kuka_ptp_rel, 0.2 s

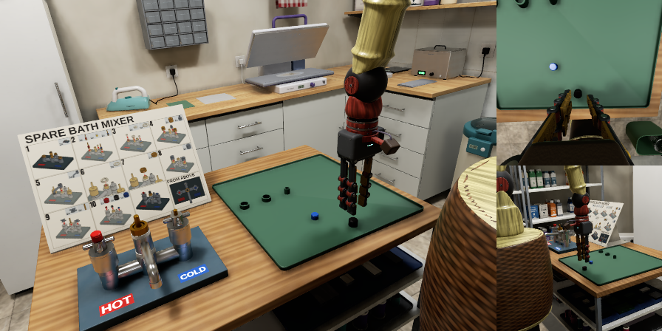R joints 1 8 50 109 1 12 3, 406 -3 72, 0 0 -100, -8 -100 0, 34. Torso joints 371. Base. Camera -20 533 486, 78 -46 -42, -54 -84 -7

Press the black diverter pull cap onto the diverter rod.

PTP_REL {A1 -0.25, A2 0.55, A3 0.42, A4 -0.29, A5 0.00, A6 -0.68, A7 0.25}
